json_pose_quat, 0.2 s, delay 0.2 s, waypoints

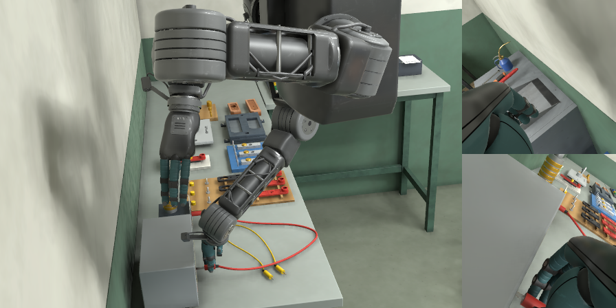R 247 -220 47, 5 -1 -100, -12 -99 0, 9, tips 15 35 124, 23 59 125, 5 59 125, -10 36 64. L 352 102 481, 7 -13 -99, -31 -94 11, 96, tips 15 12 123, 21 -106 124, 4 -106 125, -13 -107 122. Base. Camera 464 1209 1050, -19 -89 -42, -97 24 -7
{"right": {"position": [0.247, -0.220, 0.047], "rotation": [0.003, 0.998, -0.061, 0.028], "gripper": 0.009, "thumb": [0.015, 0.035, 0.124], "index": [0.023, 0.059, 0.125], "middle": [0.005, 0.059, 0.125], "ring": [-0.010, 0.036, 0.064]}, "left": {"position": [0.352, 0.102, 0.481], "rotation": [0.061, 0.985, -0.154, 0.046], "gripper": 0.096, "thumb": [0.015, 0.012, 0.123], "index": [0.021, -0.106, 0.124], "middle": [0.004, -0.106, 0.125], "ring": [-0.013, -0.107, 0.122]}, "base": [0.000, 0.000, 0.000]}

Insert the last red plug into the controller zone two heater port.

{"right": {"position": [0.253, -0.220, 0.047], "rotation": [0.024, 0.997, -0.060, 0.030], "gripper": 0.000, "thumb": [0.018, 0.059, 0.114], "index": [0.021, 0.047, 0.120], "middle": [0.005, 0.048, 0.120], "ring": [-0.010, 0.036, 0.063]}, "left": {"position": [0.352, 0.103, 0.481], "rotation": [0.058, 0.985, -0.155, 0.048]}, "base": [0.000, 0.000, 0.001]}
